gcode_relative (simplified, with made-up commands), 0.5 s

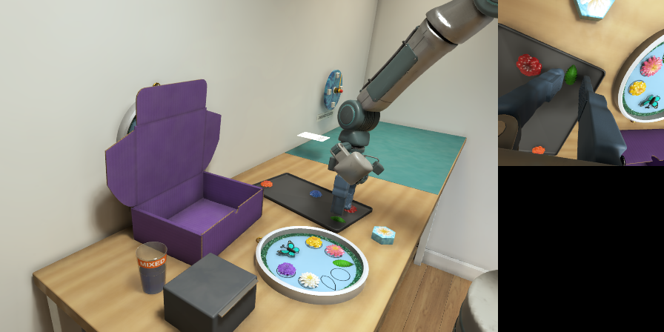R 494 -86 863, -1 12 -99, -4 99 13, 30. Base. Camera 162 686 1292, 60 -71 -37, -75 -66 5

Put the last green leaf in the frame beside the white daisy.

G91 G1 X-0.9 Y1.5 Z-0.3
